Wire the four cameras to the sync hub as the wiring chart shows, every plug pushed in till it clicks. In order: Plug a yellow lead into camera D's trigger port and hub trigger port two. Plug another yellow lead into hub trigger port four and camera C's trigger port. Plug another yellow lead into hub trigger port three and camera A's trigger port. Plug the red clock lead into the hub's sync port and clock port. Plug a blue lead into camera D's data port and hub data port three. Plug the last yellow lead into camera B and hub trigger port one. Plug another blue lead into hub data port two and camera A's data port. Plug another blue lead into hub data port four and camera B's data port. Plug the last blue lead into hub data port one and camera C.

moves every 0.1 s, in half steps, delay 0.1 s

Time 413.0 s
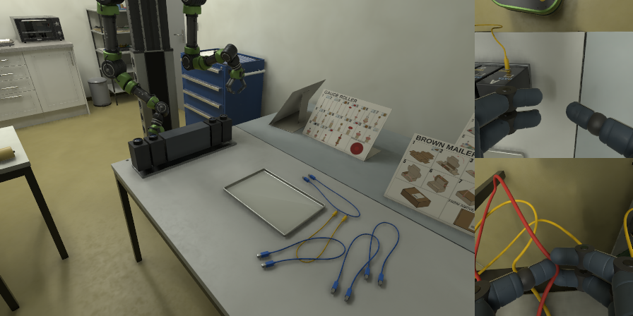C531 R395705601525592471577500563000t500494630i512506631m488505631e329601648 L501635652492599486583514554022t500520630i512481631m488481630e430602707

R497492501
R497484498
R493470496
R492458493
R495446488498500499500
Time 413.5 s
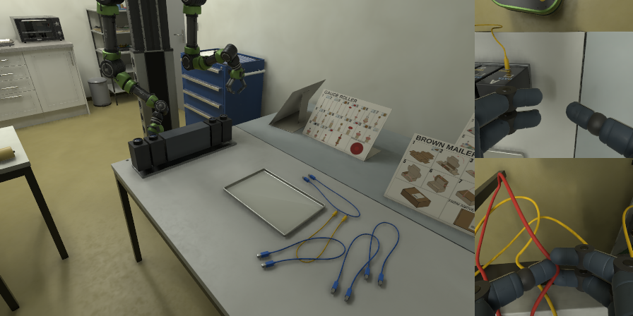C531 R394702600525592471577499564000t500494629i512506631m488504631e328601649 L501635652492599486583514554022t500520630i512481631m488481630e430602707

R499436486
R503420483
R503406483499498502500
R505390482502490504500
R509378484507480504500
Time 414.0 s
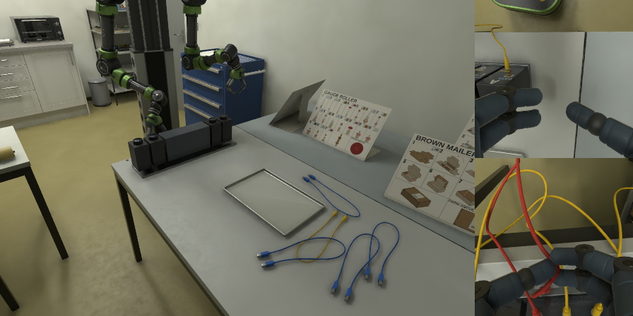C531 R394685597525592471577500564000t500494629i512505631m488504631e321599652 L501635652492599486583514554022t500520630i512481631m488481630e430602707

R514362483510474506500
R518352485509470508500
R528346484508470509500
R537348487508466509500
R549354486506458513500
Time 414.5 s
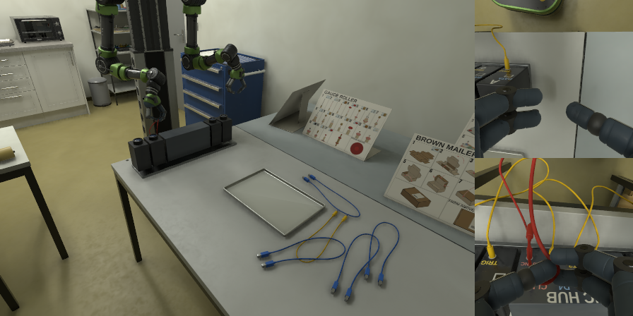C531 R398654593525595482562498578000t500494629i512505631m488504631e318598657 L500635652492599486583514554022t500520630i512481631m488481630e430602707

R554362487505446515500
R560380483504438518500
R564398484504436518500
R568414486503438520500
R572422490502440517500
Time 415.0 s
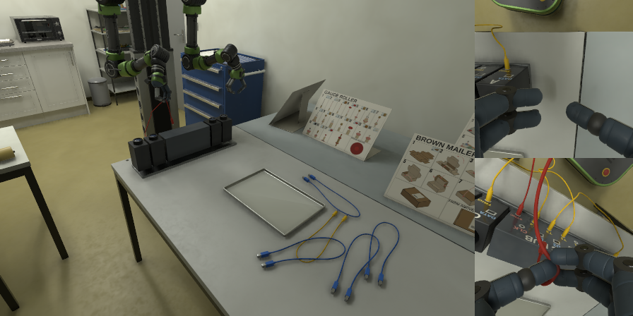C531 R410629591518598494529500596000t500494629i512505631m488504631e333602650 L501635652492599486583514554022t500520630i512481631m488481630e430602707

R576428495502444517500
R579434499500450516500
R577448498499458513500
R573462498499464511500
R563478494498472508500
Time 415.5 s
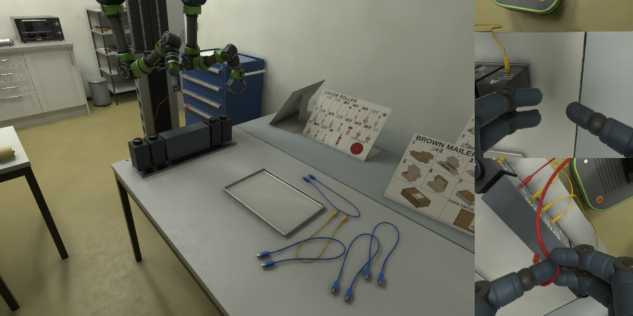C531 R427614589506600500488500599000t500494629i512505631m488504631e354601639 L501635651492599486583514554022t500520630i512481631m488481630e430601707

R554488494499476506500
R544494495498482503500
R532498495498486503500
R520498497499490502500
hold
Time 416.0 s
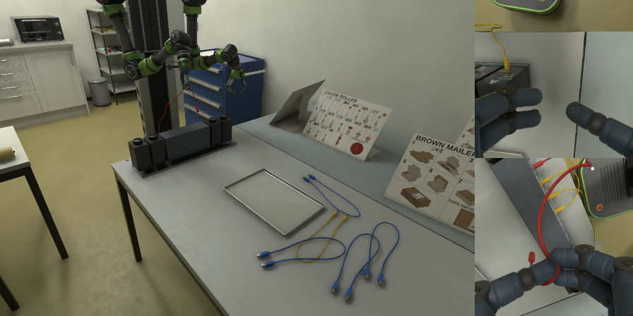C531 R439611588500600500470500595000t500494629i512505631m488504631e365599635 L501635652492599486583514554022t500520630i512481631m488481630e430601707

hold
hold
hold
hold
hold
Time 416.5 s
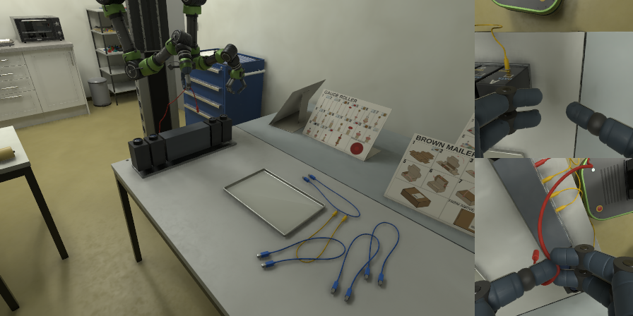C531 R440611587500600500468500595000t500494629i512505631m488504631e366599634 L501635652492599486583514554022t500520630i512481631m488481630e430601707

R496498500
hold
hold
hold
hold
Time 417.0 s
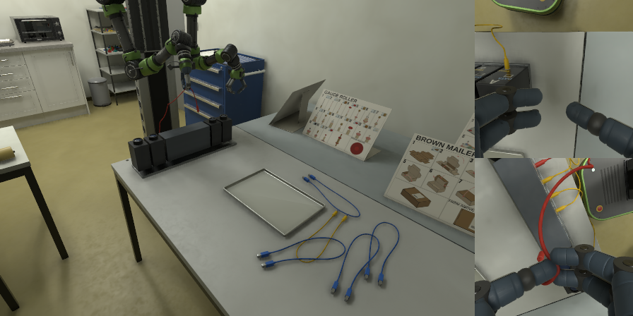C531 R440611587500600500469500595000t500494629i512505631m488504631e366599634 L501635652492599486583514554022t500520630i512481631m488481630e430601707

hold
hold
hold
hold
hold
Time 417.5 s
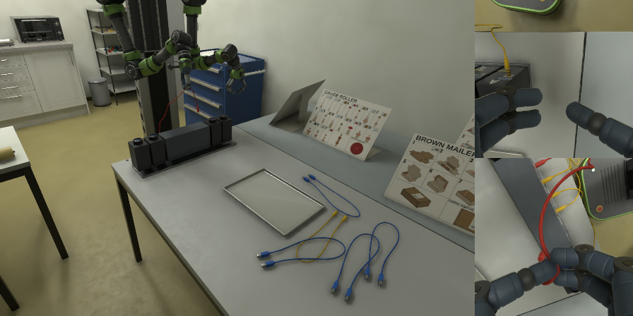C531 R440611587500600500469500595000t500494629i512505631m488504631e366599634 L501635652492599486583514554022t500520630i512481631m488481630e430601707

hold
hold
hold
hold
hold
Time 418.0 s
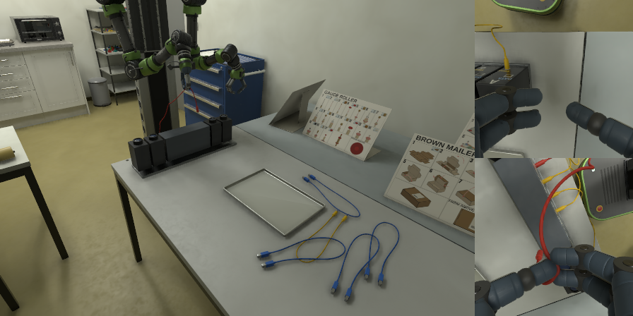C531 R440611587500600500469500595000t500494629i512505631m488504631e366599634 L501635652492599486583514554022t500520630i512481631m488481630e430601707

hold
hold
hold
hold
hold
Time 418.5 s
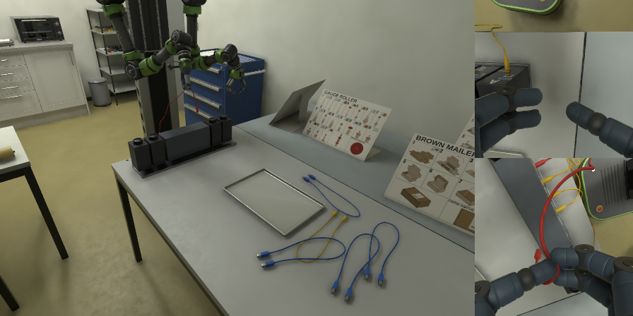C531 R440611587500600500469500595000t500494629i512505631m488504631e366599634 L501635652492599486583514554022t500520630i512481631m488481630e430601707

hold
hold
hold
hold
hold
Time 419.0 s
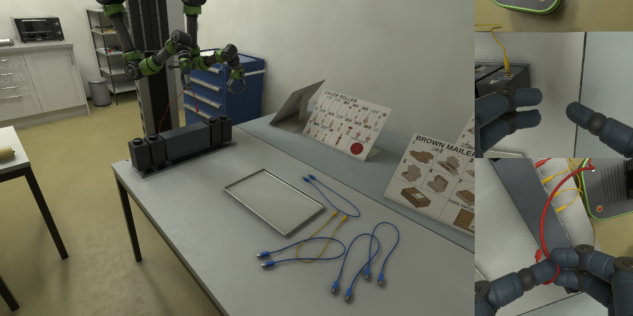C531 R440611587500600500469500595000t500494629i512505631m488504631e366599634 L501635652492599486583514554022t500520630i512481631m488481630e430601707

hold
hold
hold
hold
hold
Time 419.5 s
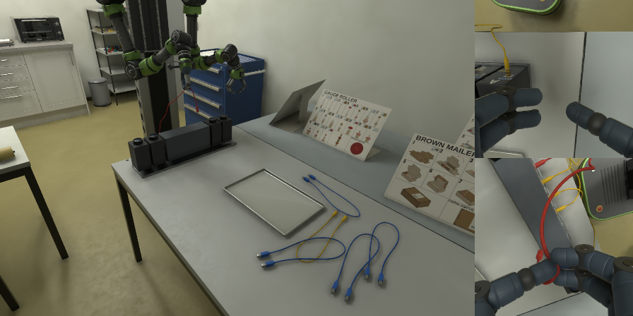C531 R440611587500600500469500595000t500494629i512505631m488504631e366599634 L501635652492599486583514554022t500520630i512481631m488481630e430601707

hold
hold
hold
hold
R498502503
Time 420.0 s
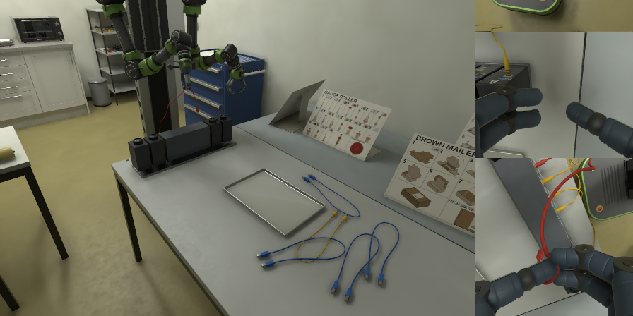C531 R440611587500600500469500595000t500494629i512505631m488504631e366599634 L501635652492599486583514554022t500520630i512481631m488481630e430601707

R500510509
R500524516
R506542526500498500500
R509558533
R507568529500496500500
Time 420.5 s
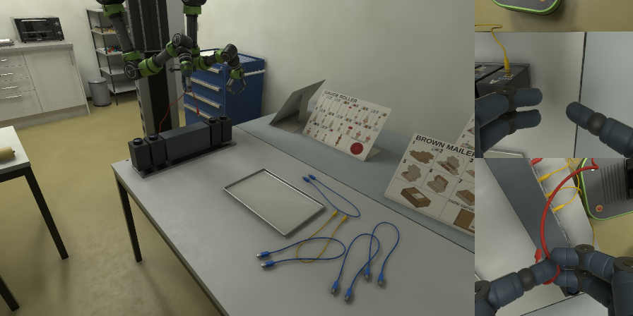C531 R441616590500600500468500595000t500494629i512505631m488504631e364599636 L501635652492599486583514554022t500520630i512481631m488481630e430601707

R499572518498496499500
R485570498498496499500
R471562479498496499500
R458552465501496498500
R452546459501496498500
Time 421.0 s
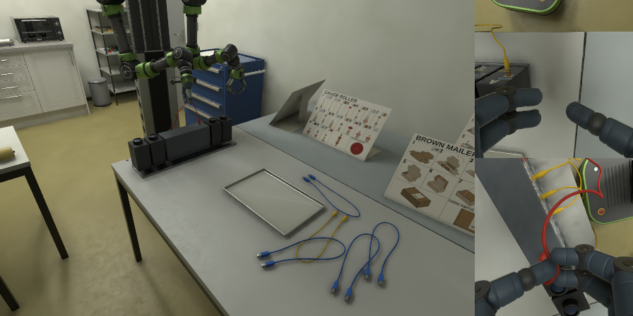C531 R439630592500600499466501594000t500494629i512505631m488504631e357601639 L501635652492599486583514554022t500520630i512481631m488481630e430601707

R450544455
R451542453498496499500
R452544454
R454546455500496500500
R457550455
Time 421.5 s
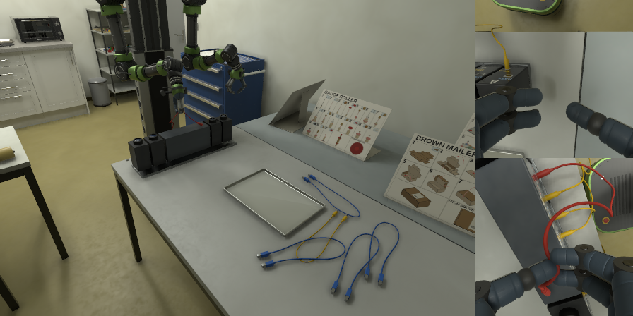C531 R428641581500600500463500593000t500494629i512505631m488504631e349602641 L501635652492599486583514554022t500520630i512481631m488481630e430601707

R460552457500496500500
R464552459
R468550463498496499500
R475544472
R482536483
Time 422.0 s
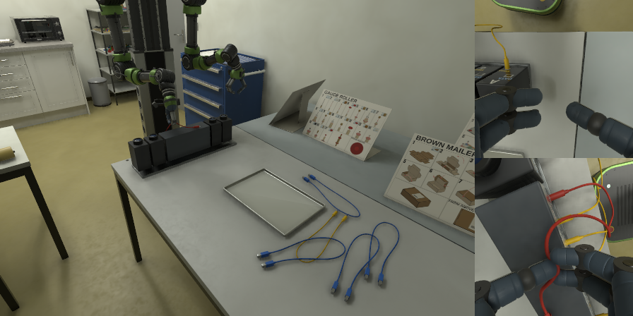C531 R420653571500600500460500592000t500494629i512505631m488504631e346602642 L501635652492599486583514554022t500520630i512481631m488481630e430601707

R491520492
hold
hold
R499500502
hold
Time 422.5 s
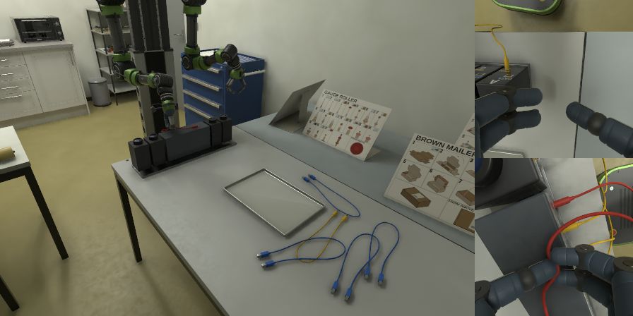C531 R419656570500600500460500592000t500494629i512505631m488504631e346602642 L501635652492599486583514554022t500520630i512481631m488481630e430601707

hold
hold
hold
R500500500500498500500
R500502496500494500500
